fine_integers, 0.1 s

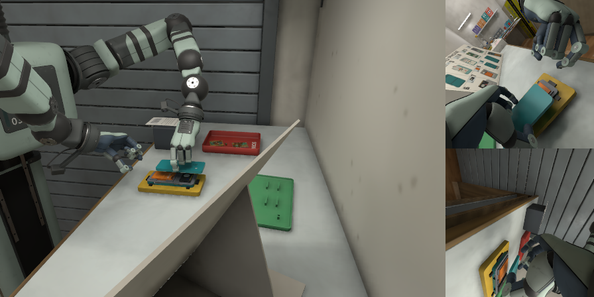R 334 85 55, 74 21 -64, -28 96 -1, 28, tips 13 11 90, 13 67 92, 5 37 62, -8 34 55. L 421 139 45, -3 -1 -100, -27 96 0, 28, tips 13 -12 91, 13 -68 91, 5 -37 53, -8 -36 47. Base. Camera 773 -390 376, -37 83 -41, 91 41 1
33350,8546,5532,-3252,22474,1382,2817,1301,1118,9040,1322,6736,9188,497,3654,6225,-824,3360,5531,42081,13904,4505,4294,-30769,139,2843,1273,-1151,9121,1293,-6769,9130,525,-3740,5255,-826,-3591,4696,0,0,0

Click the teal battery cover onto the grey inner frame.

33333,8579,5551,-3252,22468,1383,2833,1328,1072,9023,1317,6751,9191,499,3638,6183,-826,3360,5541,41181,11866,4137,4147,-30691,173,1314,1282,-1837,8983,1372,-5987,8963,525,-3748,5334,-824,-3595,4689,-1,4,3
